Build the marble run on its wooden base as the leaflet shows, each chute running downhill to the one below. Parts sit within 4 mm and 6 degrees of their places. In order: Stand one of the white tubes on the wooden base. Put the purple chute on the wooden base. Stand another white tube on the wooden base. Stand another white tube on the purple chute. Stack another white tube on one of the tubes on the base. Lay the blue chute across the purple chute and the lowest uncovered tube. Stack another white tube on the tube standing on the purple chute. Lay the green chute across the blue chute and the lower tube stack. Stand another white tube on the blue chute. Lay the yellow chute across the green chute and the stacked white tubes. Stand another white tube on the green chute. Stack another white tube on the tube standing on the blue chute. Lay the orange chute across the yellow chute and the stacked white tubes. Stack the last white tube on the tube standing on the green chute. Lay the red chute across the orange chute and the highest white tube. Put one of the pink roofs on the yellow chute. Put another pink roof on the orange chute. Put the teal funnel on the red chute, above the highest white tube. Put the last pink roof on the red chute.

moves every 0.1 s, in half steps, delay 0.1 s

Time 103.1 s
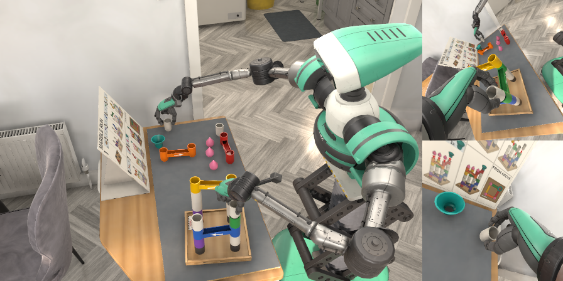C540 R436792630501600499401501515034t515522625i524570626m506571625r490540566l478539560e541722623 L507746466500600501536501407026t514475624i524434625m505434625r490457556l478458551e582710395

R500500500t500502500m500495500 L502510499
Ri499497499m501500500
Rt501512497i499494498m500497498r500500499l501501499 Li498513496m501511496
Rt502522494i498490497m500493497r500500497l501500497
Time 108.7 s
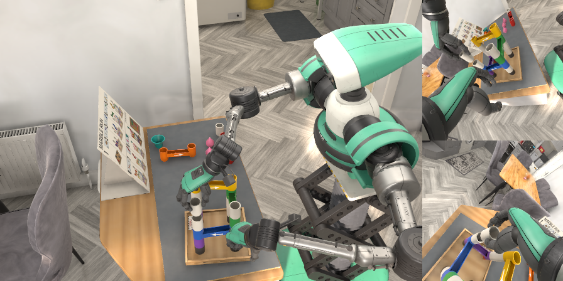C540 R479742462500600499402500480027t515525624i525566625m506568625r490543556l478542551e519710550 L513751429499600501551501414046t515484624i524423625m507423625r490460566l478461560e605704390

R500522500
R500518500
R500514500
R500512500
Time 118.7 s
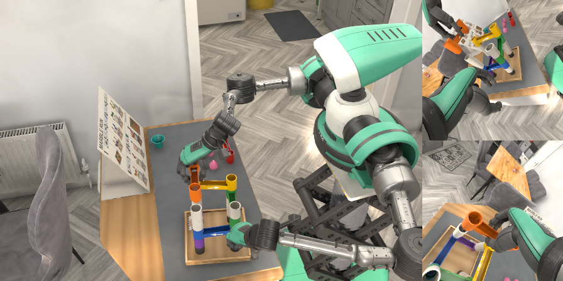C540 R477729478500600500400500493020t515528624i524563626m506563625r490543556l478541551e516703562 L513751429499600501551501414046t515484624i524423625m507423625r490460566l478461560e605704390

hold
R501516497498502501500
R499532498499504503500
R499538498
R499528498
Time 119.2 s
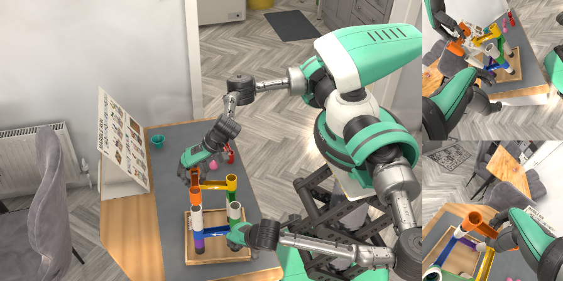C540 R477733477499600499400499494020t515528624i524563626m506563625r490543556l478541551e516705562 L514751429499600501551501414046t515484624i524423625m507423625r490460566l478461560e605704390

R500520500
R501518502
R501516502
R500514500t504525491i497486495
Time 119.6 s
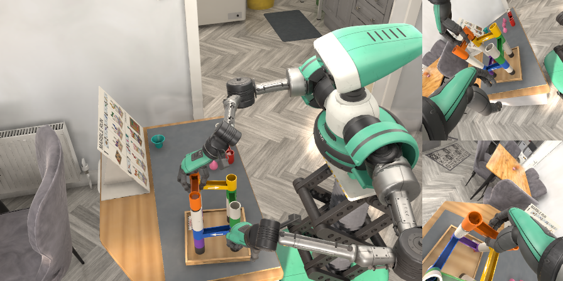C540 R477738477499600499400499494020t515528624i524563626m506563625r490543556l478541551e516708563 L514751429499600501551501414046t515484624i524423625m507423625r490460566l478461560e605704390

R500510500
R500508500
hold
hold
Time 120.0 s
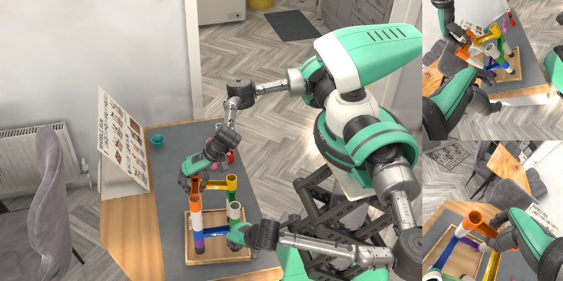C540 R477740477499600499400499494020t516528624i523563626m506563625r490543556l478541551e516708563 L514750429499600500551501414046t515484624i524423625m507423625r490460566l478461560e605704390

Rt502513497i499493498m500494498
Rt500499500i500499500m500499500
R500500500i500501500m500501500
Rt500499500i500502500m500502500
R502498499t500499500i500502500m500502500
R502496499t500498500i500503500m500503500
R500486500t500493500i500507500m500507500r500500503l500500502
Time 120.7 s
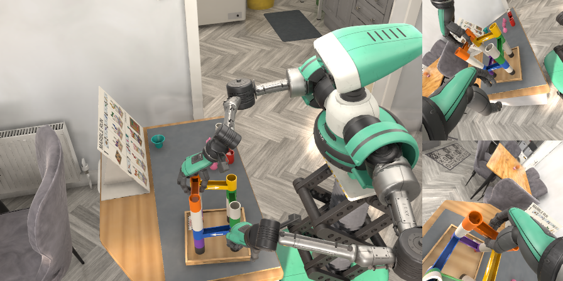C540 R477740477499600499400499494025t515526624i524566626m506566626r490543556l478541551e516708562 L513751429499600501551501414046t515484624i524423625m507423625r490460566l478461560e605704390

R501472502t500498500i500503500m500503500r500499504l500499503
R500448506t500495500i500506500m500506500r500497505l501497504
R502432516t500495500i500507500m500507500r500498505l501498505e497464510
R505434545r500500504l500500503
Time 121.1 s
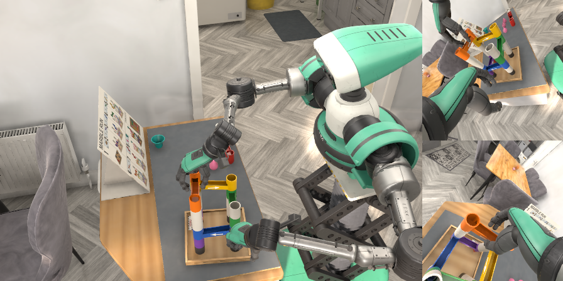C540 R477733478499600499400499494036t515521624i524572626m506572626r490541560l479539555e516704563 L513751429499600501551501414046t515484624i524423625m507423625r490460566l478461560e605704390

R511448573r500501504l500500503
R513474597r500500502
R516492609r500500502l500500502
R515510614r500499501e515516607
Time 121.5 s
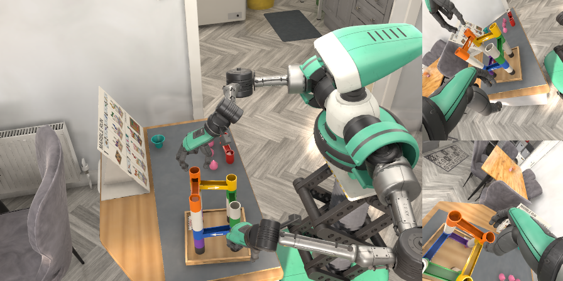C540 R479724493498600499400498494046t515517624i524577626m506577626r490541565l479539558e515704579 L514751429499600501551501414046t515484624i524423625m507423625r490460566l478461560e605704390

R517518613l500500501e524516608
R516524611501502497500e532518608
R516530609e541520604
R516534609e552518603
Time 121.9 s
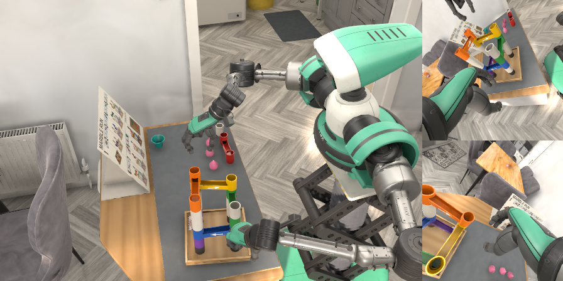C540 R482727515499600499400498495046t515517624i524577626m506577626r490540566l478539559e522707601 L514751429499600501551501414046t515484624i524423625m507423625r490460566l478461560e605704390

R516534609e562512603
R515538607e570506600
R514538605
R516542605
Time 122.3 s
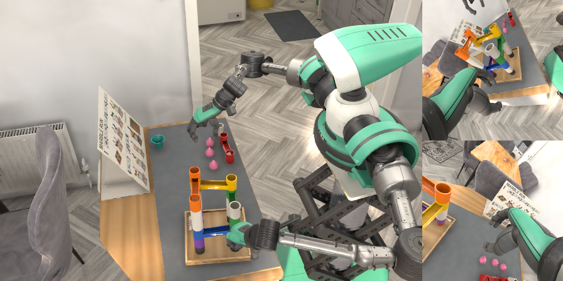C540 R485735537499600499400499495046t515517624i524577626m506577626r490540566l478539559e536709622 L514751429499600501551501414046t515484624i524423625m507423625r490460566l478461560e605704390

R514540605
R514542605
R516544605501502497500
R515546603
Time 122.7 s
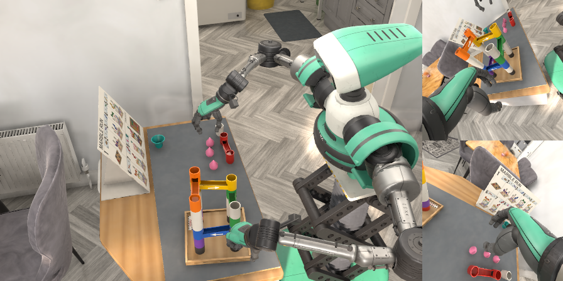C540 R487744559499600499400499495046t515517624i524577626m506577626r490540566l478539559e556705637 L513750429499600501551501414046t515484624i524423625m507423625r490460566l478461560e605704390

R515546603
R514548603
R515548603
R515550601
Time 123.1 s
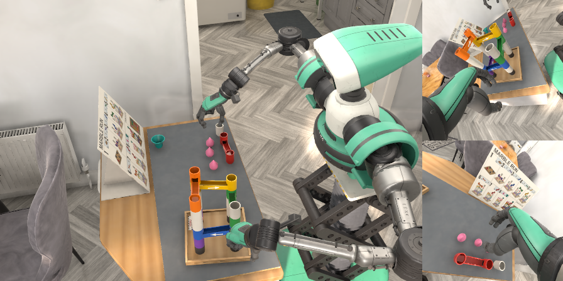C540 R490753579500600499400500496046t515517624i524577626m506577626r490540566l478539559e576695643 L514751429499600501551501414046t515484624i524423625m507423625r490460566l478461560e605704390

R513550602
R512552600500502500500e556472501
R514554599
R515554595
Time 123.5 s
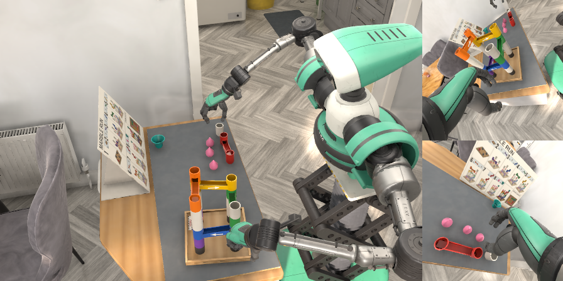C540 R493764600501600499400501497046t515517624i524577626m506577626r490540566l478539559e587689644 L514750429499600501551501414046t515484624i524423625m507423625r490460566l478461560e605704390

R513556591
R510552575
R508546559
R506534534
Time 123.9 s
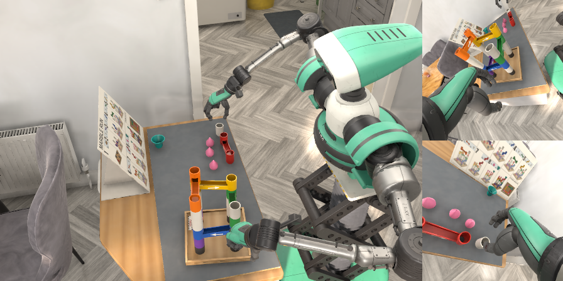C540 R495775616501600499400501497046t515517624i524577626m506577626r490540566l478539559e590686643 L514751429499600501551501414046t515484624i524423625m507423625r490460566l478461560e605704390

R502522516
R502512506
R501504502
hold
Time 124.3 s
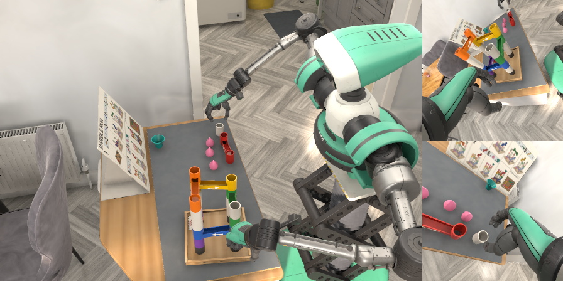C540 R495780620501600499400501497046t515517624i524577626m506577626r490540566l478539559e589687643 L513751429499600500551501414046t515484624i524423625m507423625r490460566l478461560e605704390

hold
hold
hold
R499498498
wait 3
R501516497
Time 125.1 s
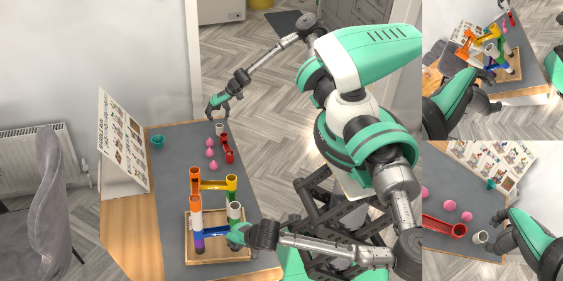C540 R495779620501600499400501497046t515517624i524577626m506577626r490540566l478539559e589687643 L513751429499600500551501414046t515484624i524423625m507423625r490460566l478461560e605704390

R503534497
R503548497502500499500
R501550497t500503500i500496500m500497500
R501542497t500505500i500494500m500494500
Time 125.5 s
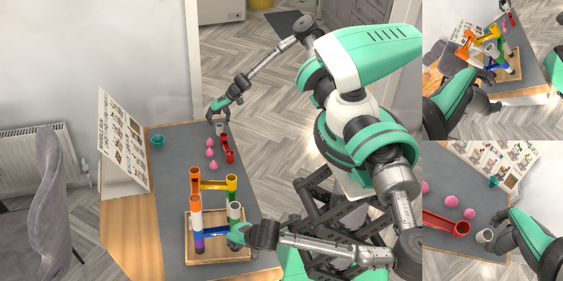C540 R495788619501600500400501497045t515517624i524577626m506577626r490540566l478539559e585691644 L513751429499600500551501414046t515484624i524423625m507423625r490460566l478461560e605704390

R502530499t500505500i500494500
R500516500t500505500i500493500m500494500
Rt500504500i500493500m500494500
Rt500504500i500493500m500494500
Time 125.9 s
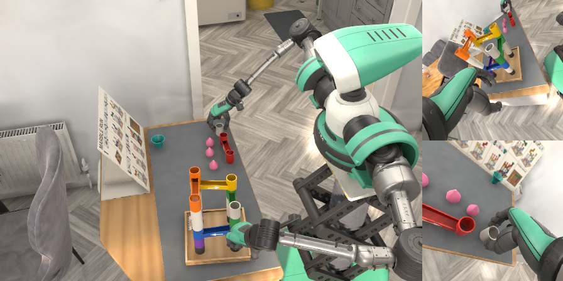C540 R496792619501600500400501497032t515522625i524568626m506569626r490540566l478539559e583693644 L514751429499600500551501414046t515484624i524423625m507423625r490460566l478461560e605704390

Rt499500500i500498500m500494500
Rt500505499i500496499m500497499
Rt501516496i499492497m500494497r500500498l501500498
Rt502526492i498488496m500491495r500500497
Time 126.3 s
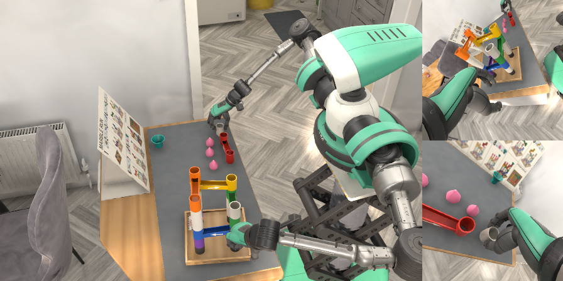C540 R495792619501600500400501497029t515522625i524565626m506566626r490540565l479539559e584693644 L514751429499600500551501414046t515484624i524423625m507423625r490460566l478461560e605704390

Rt502528491i498487496m499489495l501500497
Ri498486496m499488495r500500497
Rt502526492r500500497l501500497
R500498500
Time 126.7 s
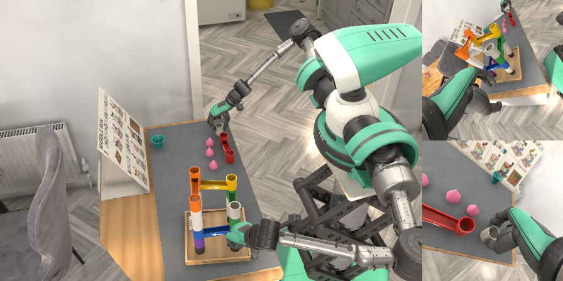C540 R495792619501600500400501497027t515525624i524566626m506566625r491540562l479539556e584693644 L513751429499600500551501414046t515484624i524423625m507423625r490460566l478461560e605704390

R500488500r500500497l500500498
R502472499l500500498
R501446497r499501497
R502424493
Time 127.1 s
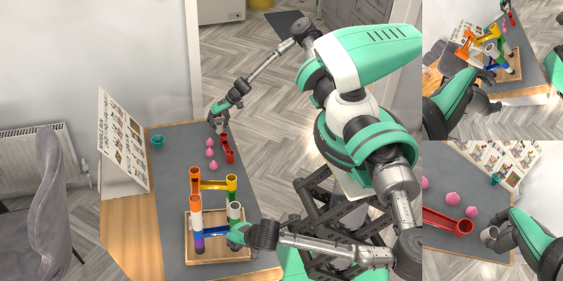C540 R496787619501600500400501497027t515525624i524565626m506566625r491540559l479539553e586690644 L513751429499600500551501414046t515484624i524423625m507423625r490460566l478461560e605704390

R502404482l500501499e538470495
R503396471
R504396456r500501499l500501499
R504402446500498500500
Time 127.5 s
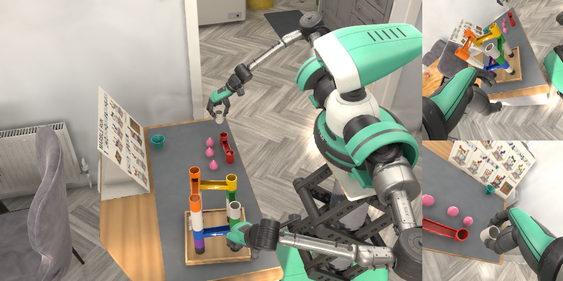C540 R496766614501600500400501497027t515525624i524565626m506566625r490541557l479540552e593684643 L514750429499600500551501414046t515484624i524423625m507423625r490460566l478461560e605704390

R504410433498496501500
R505416424498496501500r500501499l500501499
R506424417499496498500
R506430411499496498500
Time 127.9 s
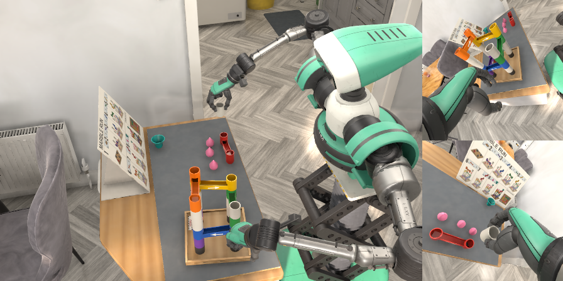C540 R497749599500600500400500495027t515525624i524565626m506566625r490542556l478541551e595683642 L514751429499600500551501414046t515484624i524423625m507423625r490460566l478461560e605704390

R504438405e457530511
R505444401500496500500e440540511
R506450398500496500500
R508454397500496500500
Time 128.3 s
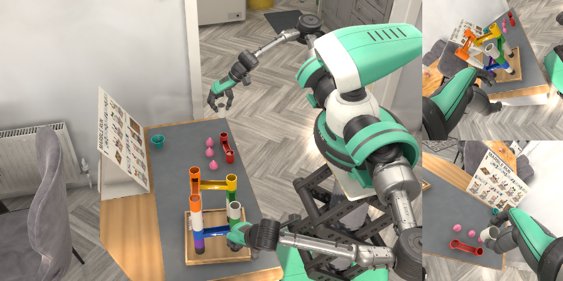C540 R499737579500600500400500492027t515525624i524565626m506566625r490542556l478541551e583690644 L514750429499600500551501414046t515484624i524423625m507423625r490460566l478461560e605704390

R507458394497496499500
R506462392499496498500
R506468392500496500500
R508472391500496500500e362556428
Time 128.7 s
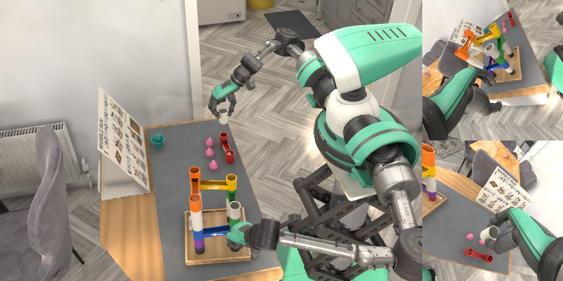C540 R501729558500600500401500489027t515525624i524565626m506566625r490542556l478541551e557703638 L514751429499600500551501414046t515484624i524423625m507423625r490460566l478461560e605704390

R507474389500496500500
R509476388
R508478387500496500500e396504399
R510480386500496500500e415468405
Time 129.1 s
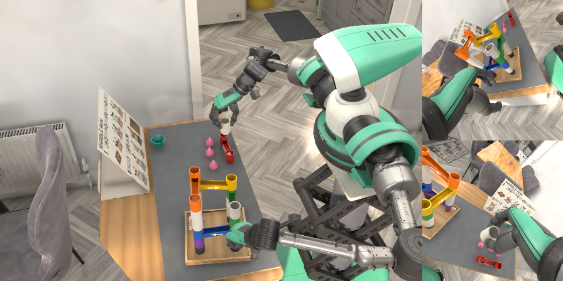C540 R502724536500600500401500487027t515525624i524565626m506566625r490542556l478541551e532709618 L513751429499600500551501414046t515484624i524423625m507423625r490460566l478461560e605704390

R508482387500494500500e432442410
R509486388e446430409
R509490388497496499500e458436411
R509490388498496501500e467438408
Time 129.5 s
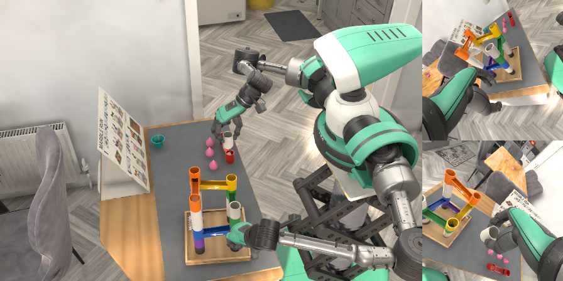C540 R504721513500600501401500485027t515525624i524565626m506566625r490542556l478541551e520696599 L513750429499600500551501414046t515484624i524423625m507423625r490460566l478461560e605704390

R509492388498496501500e473454401
R506494387498496501500e479470395
R506498387e486484395
R506500387498496501500
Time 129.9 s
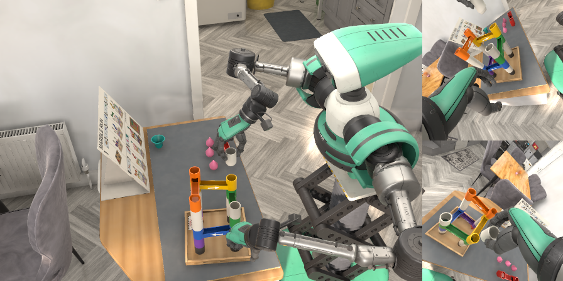C540 R506720490500600501402500482026t515525624i524565626m505566625r490542556l478541551e516688577 L513751429499600500551501414046t515484624i524423625m507423625r490460566l478461560e605704390

R510504390498496501500e503480401
R509510395498496501500e511472411
R506518415e512482428
R504528439
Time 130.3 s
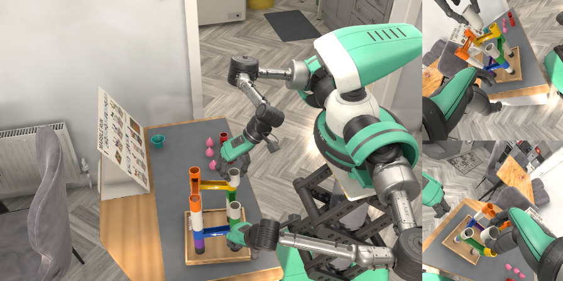C540 R508723469500600501402500480026t515525624i524565626m505566625r490542556l478541551e518684558 L514751429499600500551501414046t515484624i524423625m507423625r490460566l478461560e605704390

R501528468
R500524489
R500512500t504526492i497486495m501488496r500501500
hold
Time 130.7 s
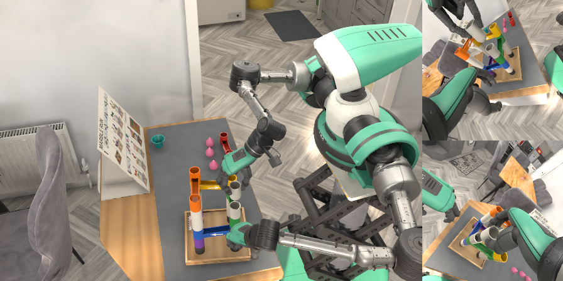C540 R508727465500600500402500480026t515525624i524565626m505566625r490542556l478541551e518686555 L513751429499600500551501414046t515484624i524423625m507423625r490460566l478461560e605704390

hold
hold
R499514498498500501500
R499528496
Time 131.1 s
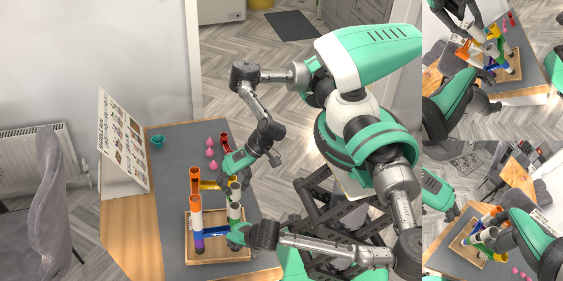C540 R508728465500600500402500480026t516524624i524565625m506566625r490543556l478541551e518687555 L514751429499600501551501414046t515484624i524423625m507423625r490460566l478461560e605704390

R499532498497500499500
R499526498
R500520500498500501500
R502518499
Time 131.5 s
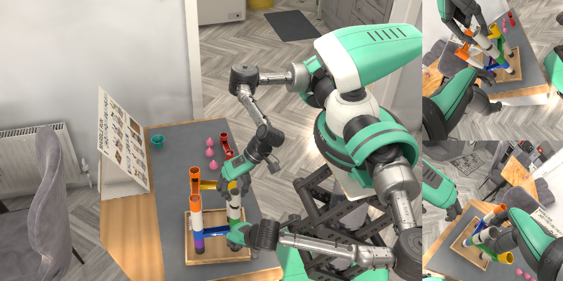C540 R508734464500600498402500480026t516524624i524565625m506566625r490543556l478541551e517690555 L513751429499600501551501414046t515484624i524423625m507423625r490460566l478461560e605704390

R500514500
R500514500
R500512500
R500510500
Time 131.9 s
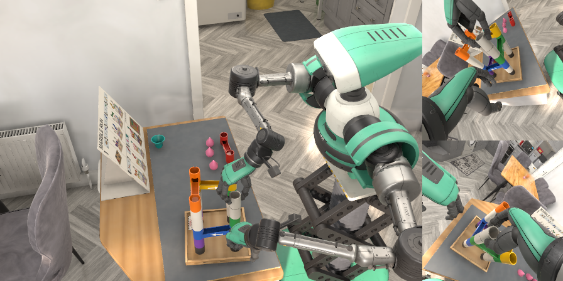C540 R508737464500600498402499480026t516524624i524565625m506566625r490543556l478541551e517691555 L513751429499600501551501414046t515484624i524423625m507423625r490460566l478461560e605704390

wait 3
Rt501520495i498489497m500491497
R501502502t500507499i499496499m500497499
Rt500499500i500501500m500501500
R500502500t500499500i500501500
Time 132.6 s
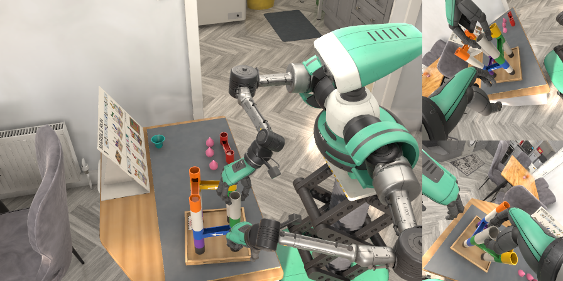C540 R508737464500600498402499480028t516523624i524565625m506566625r490543556l478541551e517692555 L514751429499600500551501414046t515484624i524423625m507423625r490460566l478461560e605704390

R500500500t500499500i500502500m500502500
R500498500t500498500i500502500m500502500
R500486500t500495500i500507500m500507500r500499501l500499501
R499474503t500493500i500510500m500509500r500498504l501498503
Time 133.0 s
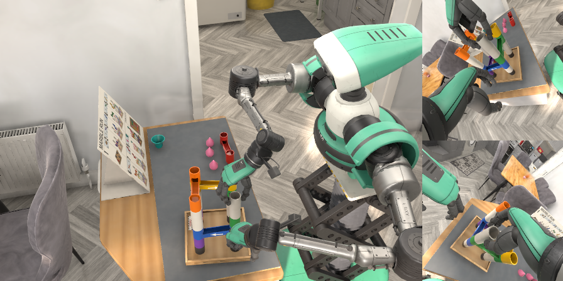C540 R508736464500600498402499480034t516520624i524569626m506570625r490543556l478541551e517691555 L513751429499600501551501414046t515484624i524423625m507423625r490460566l478461560e605704390

R495462510t500496500i500508500m500507500l501498505e501480508
R488462526t499499500i500504500m500503500r500499507e498480524
R476478553e493490551
R467502580r500500504l500500502e490502584
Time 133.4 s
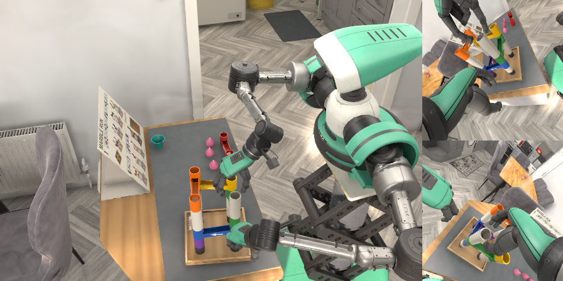C540 R506730469500600498402499480045t515517624i524577626m506577625r490541563l479539556e517688560 L514751429499600501551501414046t515484624i524423625m507423625r490460566l478461560e605704390

R463518598
R466524606t500504500i500497500m500497500r500500502l500500503
R471528608502500499500t500505499m500498499
R475530609t501513498i499493499m500494499r500500499l501500500e516520611
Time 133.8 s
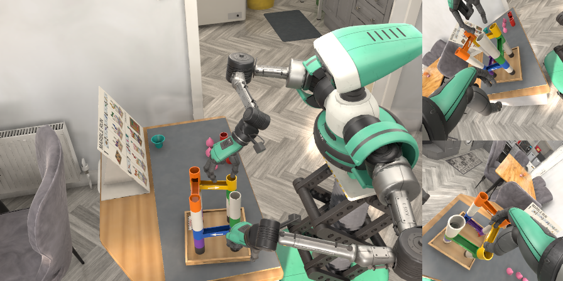C540 R498734490499600498402499480041t515519624i524575626m506575625r490541566l479539559e516692582 L513751429499600501551501414046t515484624i524423625m507423625r490460566l478461560e605704390

R480534609t500503500i500498500m500498500r499500500l500500501e526516610
R481536609t501508499i499495499m500495499r500500498l500500499e535520611
R486534609t500494501i500502500m500501500r500500501l500500501e544520605
R490536610m500502500e553520602
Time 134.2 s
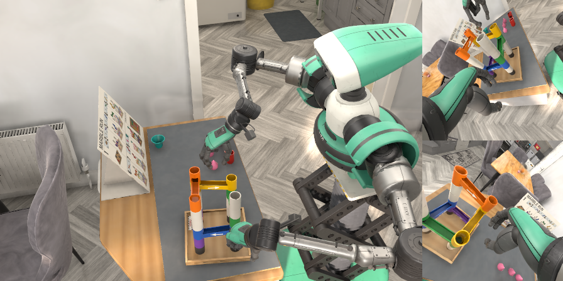C540 R494742512499600498402499480029t516527623i523570625m506571624r490541565l478539558e523696604 L514751429499600501551501414046t515484624i524423625m507423625r490460566l478461560e605704390

R494536608502500499500m500503501e563518599
R497536610e572516593
R501540610e580516586
R503540609e592514584
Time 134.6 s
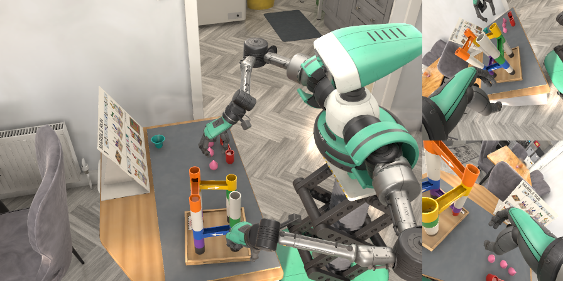C540 R493749534500600499402500480038t515520624i523573625m506574625r490541566l479539559e537700624 L514751429499600501551501414046t515484624i524423625m507423625r490460566l478461560e605704390

R507538608
R510542607502500499500
R517546607
R516544605
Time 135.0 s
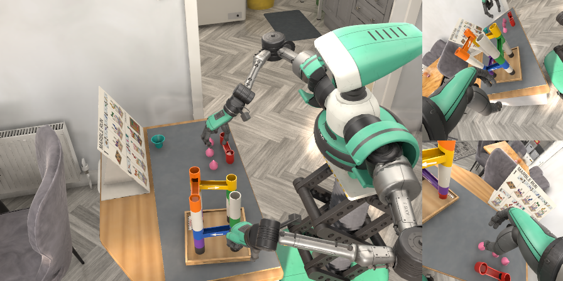C540 R495758556500600499402500480038t515520624i523573625m506574625r490541566l479539559e558701638 L514751429499600501551501414046t515484624i524423625m507423625r490460566l478461560e605704390

R520546603
R522548603
R525550599e598494518
R527552592e586494510
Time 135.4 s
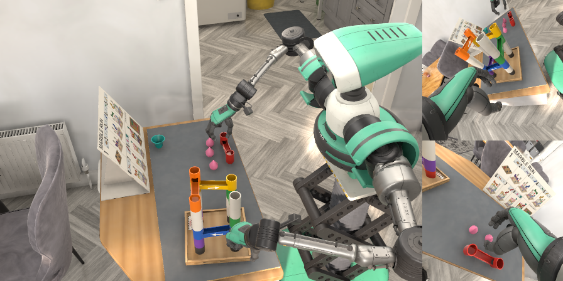C540 R499768577500600499402500480038t515520624i523573625m506574625r490541566l479539559e579700644 L514750429499600501551501414046t515484624i524423625m507423625r490460566l478461560e605704390

R524550574502500499500e563492505
R519546555e539492501
R513540531
R505530515
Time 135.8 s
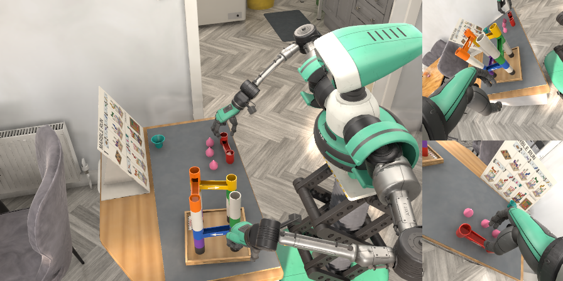C540 R503777588500600500402500479038t515520624i523573625m506574625r490541566l479539559e588699645 L514751429499600501551501414046t515484624i524423625m507423625r490460566l478461560e605704390

hold
hold
R499500498
hold
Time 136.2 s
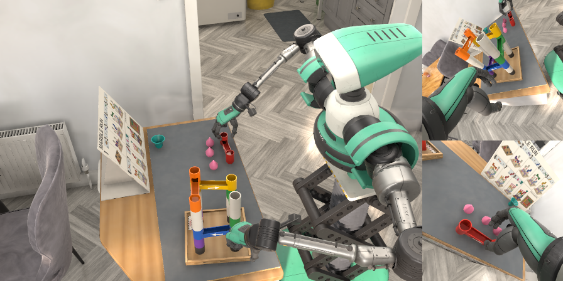C540 R503779589500600500402500480038t515520624i523573625m506574625r490541566l479539559e588699645 L514750429499600500551501414046t515484624i524423625m507423625r490460566l478461560e605704390

R500502500
R501514497
R502528493
R500544494498502501500
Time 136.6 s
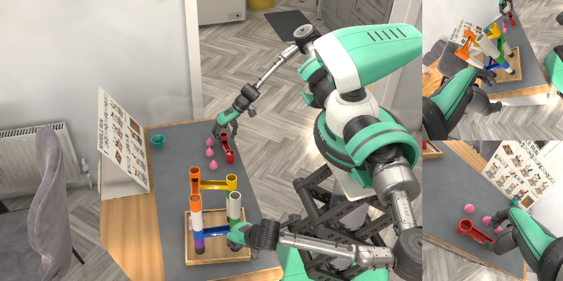C540 R503782588500600500402500479038t515520624i523573625m506574625r490541566l479539559e586699645 L514750429499600500551501414046t515484624i524423625m507423625r490460566l478461560e605704390

R499554498
R501554497
R502544499t500503500i500498500m500497500
R502530499t500505500i500496500m500495500
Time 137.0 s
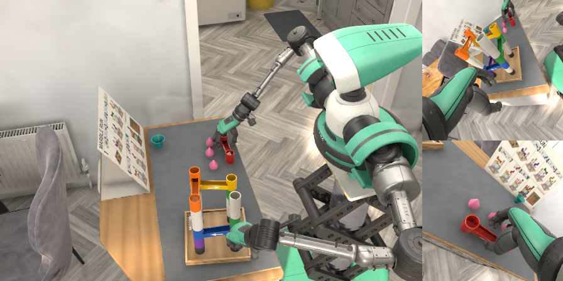C540 R503792588500600499402500480038t515521624i523573625m506573625r490541566l479539559e581701644 L513751429499600500551501414046t515484624i524423625m507423625r490460566l478461560e605704390

R500518500m500495500
R500508500t500504500i500496500m500495500
Rt500504500i500496500m500495500
Ri500496500m500495500
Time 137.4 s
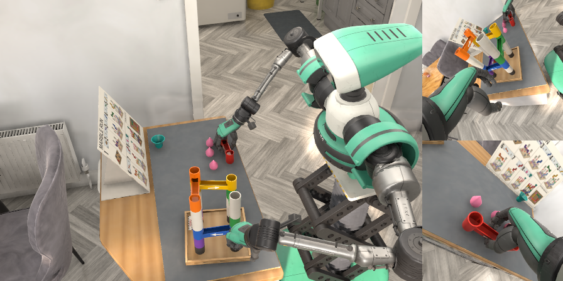C540 R503795588500600499402500481027t516526624i523568625m506567625r490541566l479539559e579702644 L513751429499600500551501414046t515484624i524423625m507423625r490460566l478461560e605704390

Rt499504500i500496500m500495500
Rt499499500i500496500m500499500
Ri500496500
Rt500506499i500499500m500496499
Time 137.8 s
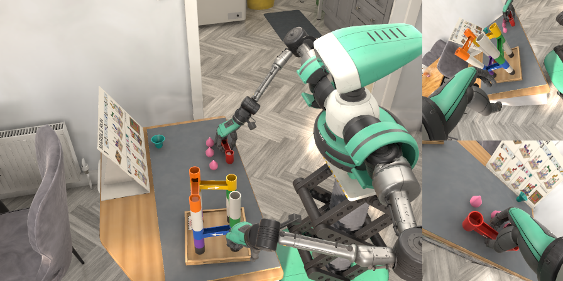C540 R503795588500600499402500481024t515525625i524564625m506565626r490541566l479539559e579702644 L514751429499600501551501414046t515484624i524423625m507423625r490460566l478461560e605704390

Rt502518495i499496498m500492497r500500498l500500498
Rt503527491i499492497m499488495r500500497l501500497
Rt503527490i498489496m499487494
R500498500t502525491i499488496r500500497l501501497
